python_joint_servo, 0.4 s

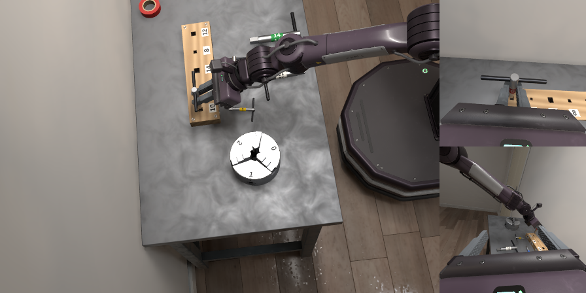R joints 51 68 -113 103 26 33 -149, 402 -123 248, 36 92 -16, 89 -29 35, 110. L joints 26 -10 -7 43 12 -16 -3, 715 107 108, 80 -1 -60, -2 -100 -2, 14. Torso joints 930. Camera 587 680 1284, 7 -35 -94, -99 10 -11
right.servo_j([0.897, 1.185, -1.978, 1.805, 0.460, 0.583, -2.602])
right.gripper.move(0.110)
left.servo_j([0.458, -0.174, -0.126, 0.751, 0.212, -0.281, -0.052])
left.gripper.move(0.014)
torso.move(0.930)

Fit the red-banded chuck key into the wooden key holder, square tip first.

left.servo_j([0.492, -0.182, -0.110, 0.670, 0.211, -0.234, -0.031])
left.gripper.move(0.000)
